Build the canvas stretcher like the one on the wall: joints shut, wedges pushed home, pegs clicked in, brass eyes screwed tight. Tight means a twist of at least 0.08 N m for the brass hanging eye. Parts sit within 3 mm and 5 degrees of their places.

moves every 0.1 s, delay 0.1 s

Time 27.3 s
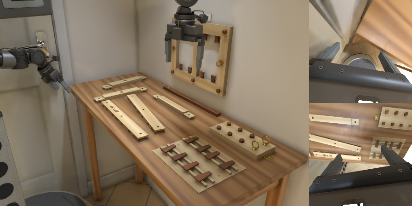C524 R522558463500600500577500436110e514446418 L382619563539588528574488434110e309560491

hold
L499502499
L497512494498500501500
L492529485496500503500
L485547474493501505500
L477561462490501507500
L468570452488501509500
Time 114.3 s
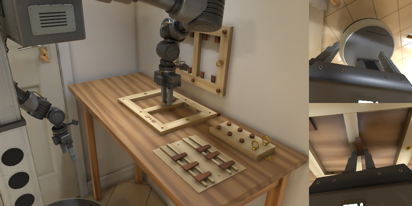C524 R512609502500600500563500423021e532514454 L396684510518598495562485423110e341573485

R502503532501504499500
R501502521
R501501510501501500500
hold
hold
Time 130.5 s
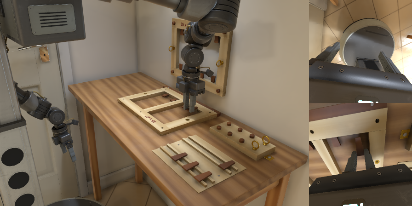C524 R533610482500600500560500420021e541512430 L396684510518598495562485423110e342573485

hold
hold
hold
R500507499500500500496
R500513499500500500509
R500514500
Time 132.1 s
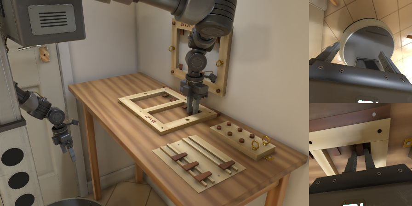C524 R538615485500600500559500420021e539514433 L396684510518598495562485423110e342573485

hold
hold
R500500500500500500510
R500500500500500500507
hold
hold
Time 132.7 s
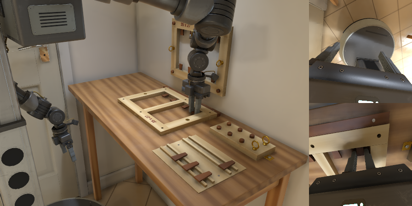C524 R539615486500600500559500420028e539514434 L396684510518598495562485423110e342573485

R500498500
R500491500
R499482498
R495477485e508483483
R490477469
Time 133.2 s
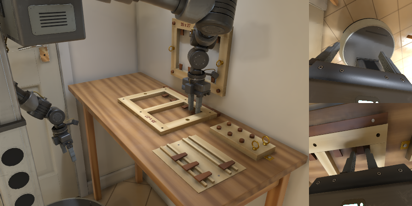C524 R538610485500600500559500420028e541511431 L396684510518598495562485423110e342573485

R485483452
R482488442
R480493436
R479494436500499500500
R479495436e495491440
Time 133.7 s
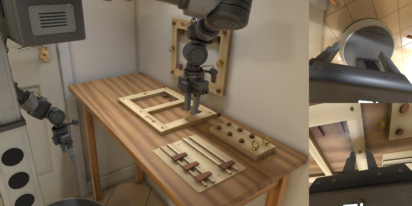C524 R531604461500600500559500420028e542507405 L396684510518598495562485423110e341573485

R479496436
R479498436
R479499437
R479500437
R480501439
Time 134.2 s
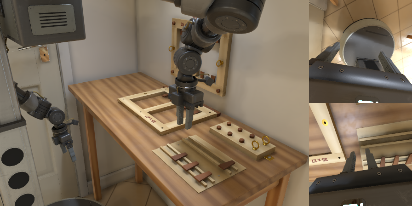C524 R521602431501600500560500420028e535504376 L396684510518598495562485423110e342573485

R482502446
R485502456
R490501470
R494500480
R498500491500499500500
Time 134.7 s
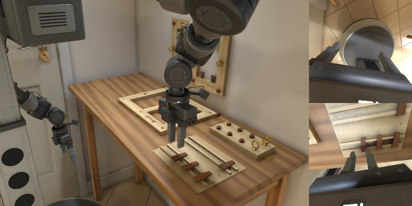C524 R513603409500600500560500420028e524500357 L396684510518598495562485423110e342573485

R499500497
hold
hold
R500508500
R500516500
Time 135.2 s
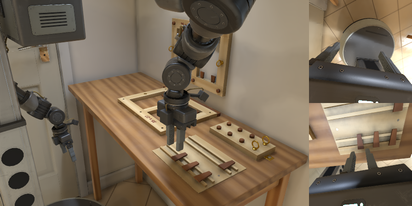C524 R513604407500600500561500421028e524500357 L396684510518598495562485423110e342573485

R500521500
R500520500
R500517500
R500513500
R500508500
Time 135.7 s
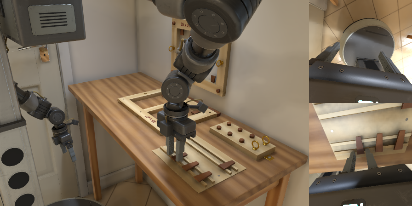C524 R513612407500600500561500421028e525504360 L396684510518598495562485423110e342573485

hold
hold
hold
R500499500500500500491
hold
hold
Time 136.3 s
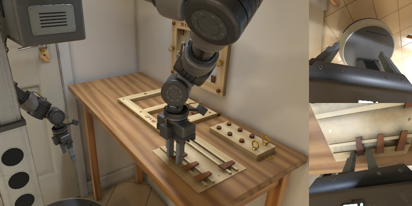C524 R513613407500600500561500421021e525504360 L396684510518598495562485423110e342573485

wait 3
R500490501
R499481505500497500500
R495479519500485500500e510496513
R490485536500470500500e522505535
R487492554500456500500
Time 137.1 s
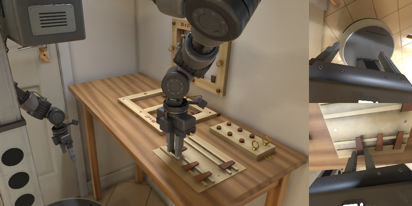C524 R512607411500600500570500428021e528503364 L396684510518598495562485423110e342573485

R484496565500447500500
R483498570500443500500
R482498571499442500500
R482499569499443500500e514513594
R482500570500443500500e506508591
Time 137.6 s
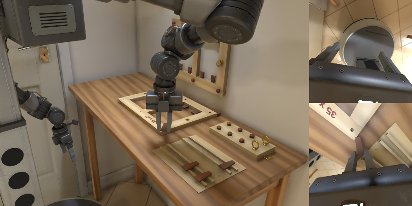C524 R504605442500600500600500509021e541512404 L396684510518598495562485423110e341573485

R481501570500442500500e499506585
R481502570500442500500e494498584
R481503570500442500500e487492584
R483503569500443500500e482491576
R482504569501443500500e477494568
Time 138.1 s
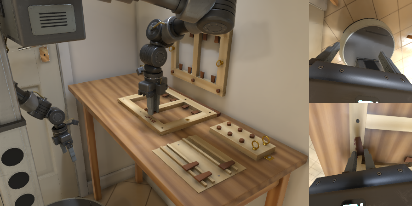C524 R496607476500600500549500587021e537511445 L396684510518598495562485423110e342573485

R482504567501444500500
R484505563501447500500
R486504557500452500500
R488504546500461500500
R490502537501469500500
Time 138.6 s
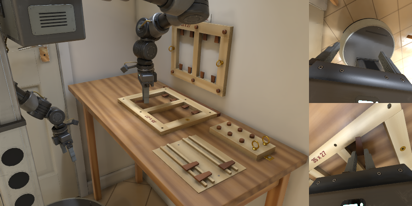C524 R488609506500600499466501594021e524510470 L396684510518598495562485423110e342573485

R493502526501478500500
R496501517501486500500
R498500508500493500500
R500500502500497500500
R500500500
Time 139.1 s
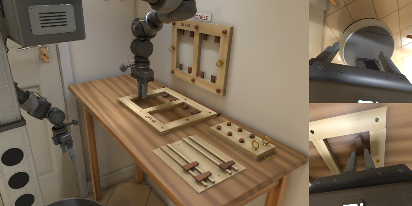C524 R486609516500600500440500580021e519509477 L396684510518598495562485423110e342573485

hold
hold
R500507500501500500496
R499514499501500500509
R499515499
R499509500
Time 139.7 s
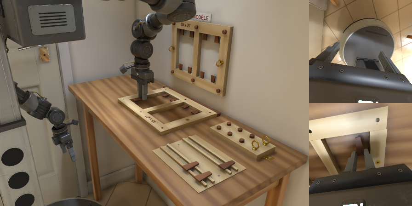C524 R486613516500600500440500580021e519512476 L396684510518598495562485423110e342573485

R499504499
R498501499
R496500497
R494500496
R491500494
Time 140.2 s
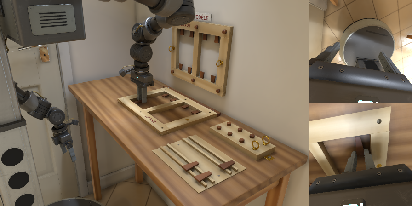C524 R484614515500600501440499580021e518513476 L396684510518598495562485423110e342573485

R489500493
R489500493
R491500494
R495500497
hold
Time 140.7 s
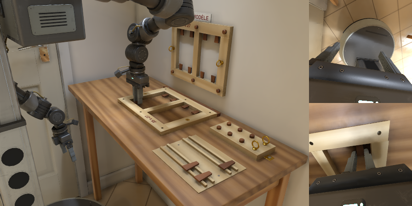C524 R480614512500600501440499580021e518514476 L396684510518598495562485423110e342573485

hold
hold
R500500500500500500510
R500500500500500500507
hold
hold
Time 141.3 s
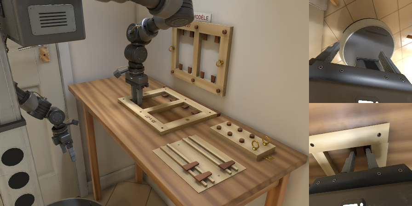C524 R480614512500600500440499580028e518514476 L396684510518598495562485423110e342573485

R500494499
R500485499
R503478492500507500500
R508478478500518500500
R514483460499531500500
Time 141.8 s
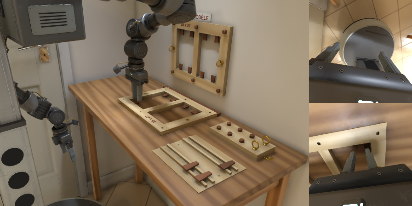C524 R481608509500600501448499585028e521510474 L396684510518598495562485423110e342573485

R519489445499542500500
R523493437500548500500
R524495433500551500500
R523495434500552501500
R523496434499552501500e524496434
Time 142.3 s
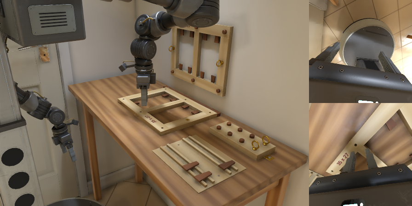C524 R491604480500600501522499598028e536511447 L396684510518598495562485423110e342573485

R523496433499553500500
R523497433499552500500
R523498433499553500500
R524499433500553500500
R523499433500552500500
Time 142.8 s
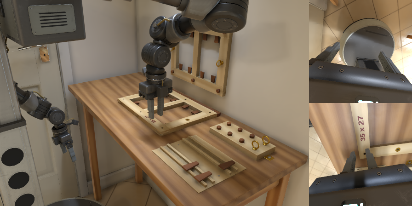C524 R502602448500600500589500545028e542509409 L396684510518598495562485423110e342573485

R523499433500551500500
R523500434499551500500e479481410
R523501434499551500500
R522501437500549500500
R521501441500546500500
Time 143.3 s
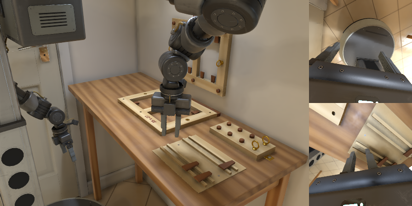C524 R513602416500600500593500463028e531501367 L396684510518598495562485423110e341573485

R518501449500539500500
R514501459500532500500
R511501470500524500500
R508500480500516500500
R504500488500509500500
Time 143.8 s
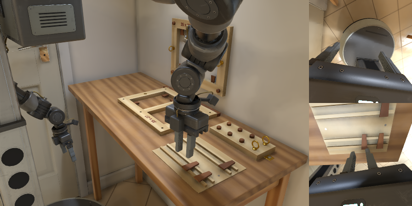C524 R519603398500600500563501423028e518495349 L396684510518598495562485423110e341573485

hold
hold
hold
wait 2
R500508500
R500515500
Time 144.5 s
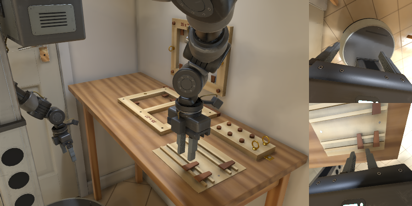C524 R519604396500600500561500420028e517494348 L396684510518598495562485423110e341573485

R500521500
R501520500
R500518500
R500513500
R500508500
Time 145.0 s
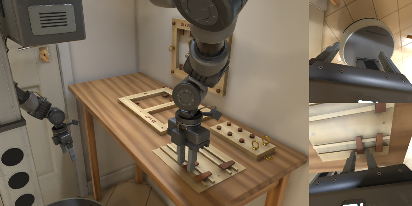C524 R520613396500600500561500420028e520498352 L396684510518598495562485423110e342573485

hold
hold
hold
R500500500500500500491
hold
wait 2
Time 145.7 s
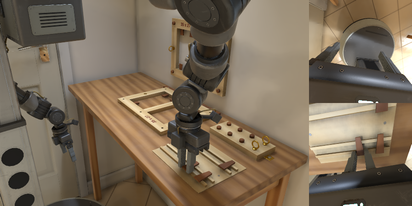C524 R520613396500600500561500420021e520499353 L396684510518598495562485423110e341573485

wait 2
R499490501
R499481504500497500500
R496479518500485500500
R491484534499471500500e518505522
R487491552499457500500e532513543
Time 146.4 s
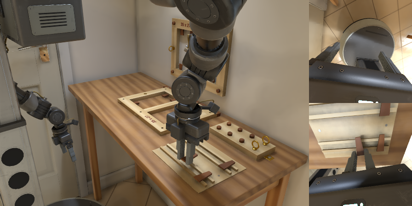C524 R518607402500600500574500432021e522498354 L396684510518598496562485423110e342573485

R486496563500448500500e539515561
R484499568500443500500
R483499569500441500500
R482499568500442500500
R482500568500442500500
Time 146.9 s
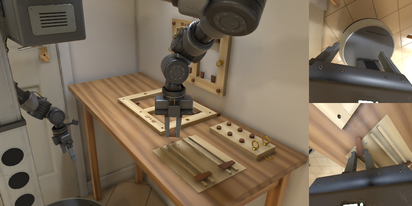C524 R511606433500600500598500518021e539506388 L396684510518598495562485423110e342573485

R482501569500442500500e513510589
R483502569500442500500e506506587
R483503569500441500500
R482504569500442500500
R482504568500442500500
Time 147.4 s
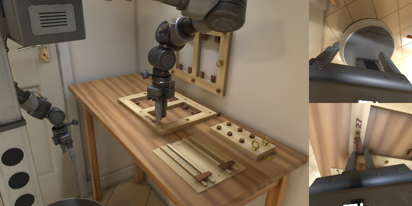C524 R503607466500600500540500591021e541510428 L396684510518598495562485423110e342573485

R483505567500443500500e482500571
R485505561500448500500e480497563
R487504555500453500500
R489503544500461500500
R491502535501469500500
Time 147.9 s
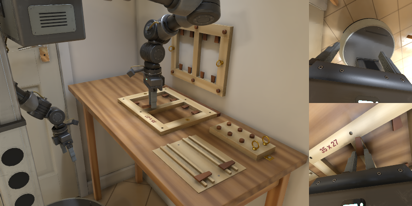C524 R496609495500600499460501592021e532509457 L396684510518598495562485423110e342573485

R494502524501479500500
R496502516501486500500
R498501508500493500500
hold
hold
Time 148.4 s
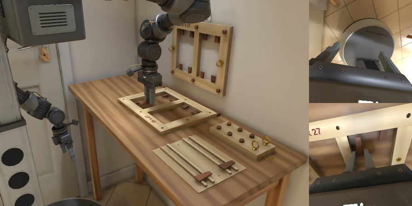C524 R494610502500600499440501580021e529509464 L396684510518598495562485423110e342573485

hold
R501507500500500500496
R501514500500500500509
R500514500
R499509499
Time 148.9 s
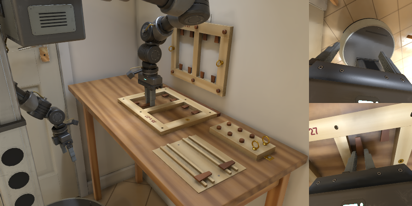C524 R494614502500600499440501580021e528512464 L396684510518598495562485423110e342573485

R499504499
R498502498
R496500498
R494500496
R491500494
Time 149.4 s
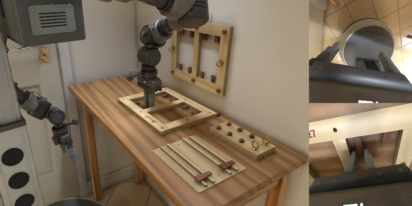C524 R493615501500600499440501580021e528513464 L396684510518598495562485423110e341573485

R489500493
R489500493
R490500494
hold
hold
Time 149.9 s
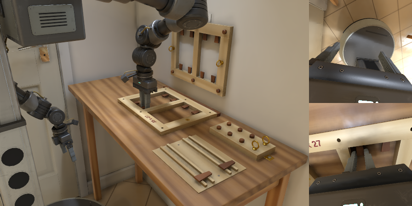C524 R488615498500600499440501580021e527514464 L396684510518598495562485423110e341573485

hold
R500500500500500500510
R500500500500500500507
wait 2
R500498500
R500490500
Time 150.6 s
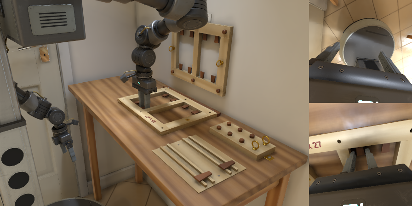C524 R488615498500600499440501580028e527514464 L396684510518598495562485423110e341573485

R501482498500502500500
R507478488500511500500e512483489
R515479475500523500500e519484475
R524485459500536500500e526489456
R530491448500545500500e528494442
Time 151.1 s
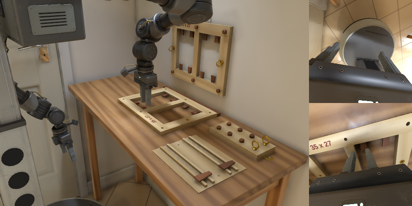C524 R492606492500600499457501590028e534508455 L396684510518598495562485423110e342573485

R533495442500550500500
R534495441500552500500
R533495441500553500500
R533495441500553500500
R533496441500553500500e505489422
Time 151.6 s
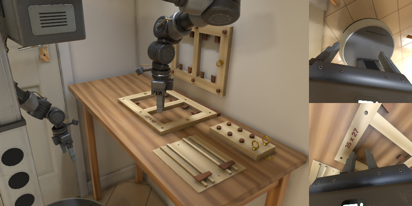C524 R507604465500600500539500592028e543506420 L396684510518598495562485423110e342573485

R534497441500552500500
R534498441500553500500
R534499441499553500500
R534499441500553500500
R534500441500553500500
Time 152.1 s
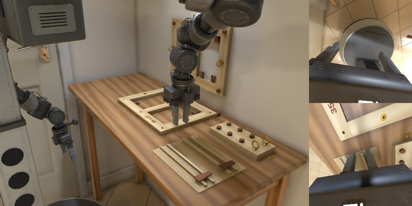C524 R523602436500600500596500529028e538501383 L396684510518598495562485423110e341573485

R533500442500552500500
R533501442499551500500e476489453
R531501447500547500500e478488461
R527501454500541500500
R522501462500534500500
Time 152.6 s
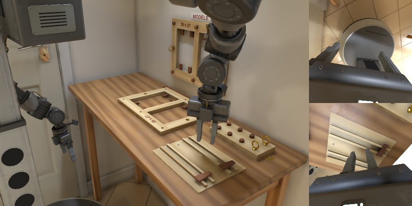C524 R539603409500600500586501448028e527496360 L396684510518598495562485423110e341573485

R517500470499527500500
R512500479499519500500
R508500487500512499500
R504500494500506499500
hold
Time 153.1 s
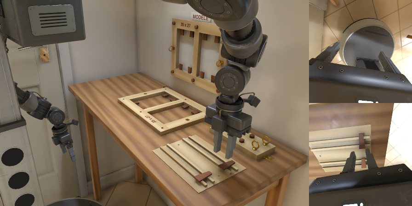C524 R545603398500600500561500421028e523495355 L396684510518598495562485423110e341573485

hold
hold
R500508500
R500516500
R500521500
R500520501
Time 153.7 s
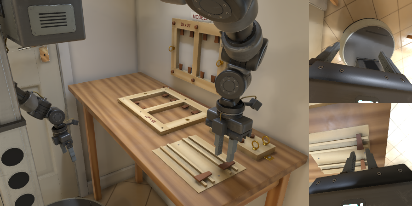C524 R546607397500600500561500421028e525497357 L396684510518598495562485423110e341573485

R500517500
R500514500
R500508500
hold
hold
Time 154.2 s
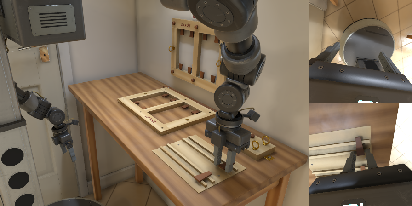C524 R546613397500600500561500421028e526499360 L396684510518598495562485423110e341573485

hold
R500500500500500500491
hold
hold
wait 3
R500490501
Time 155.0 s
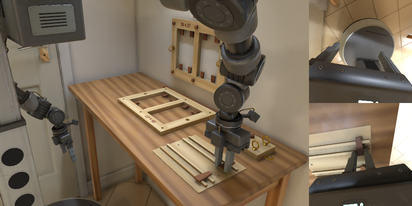C524 R546613397500600500561500421021e526499359 L396684510518598495562485423110e341573485

R499481503500497500500
R493479514500485500500
R486485528500471500500
R480491544500457500500
R476496552500448501500e521505533
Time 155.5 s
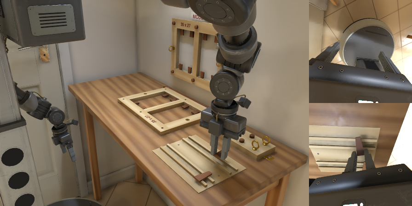C524 R541606406500600500583500444021e527498361 L396684510518598495562485423110e341573485

R474498556500442501500e525504543
R474498556500441500500
R473499556500442500500
R472500557500442500500
R473501556500442500500
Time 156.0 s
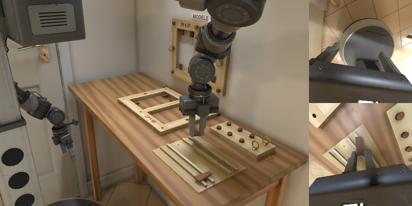C524 R529606433500600500593500537021e539501384 L396684510518598495562485423110e342573485

R474502556501442500500e515506564
R474503556500442500500
R473503557500441500500
R473504557500441500500
R473505555500443500500
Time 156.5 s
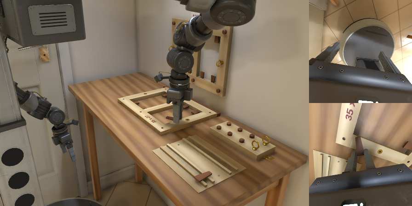C524 R516607460500600500522500598021e543505416 L396684510518598495562485423110e342573485

R476505551500447500500e494504561
R478504544500453500500e491501555
R483503537501461500500e491498544
R486503529500469500500e491500535
R491502520500479500500
